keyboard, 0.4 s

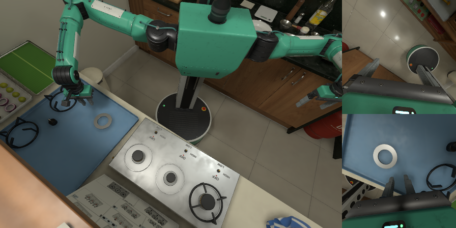R -384 713 419, 1 100 0, -100 1 -9, 28. L 712 588 376, 0 100 0, -100 0 6, 110. Base. Camera 833, 6 89 46, 100 -7 0

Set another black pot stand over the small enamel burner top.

R> a81 f8 w56 e1
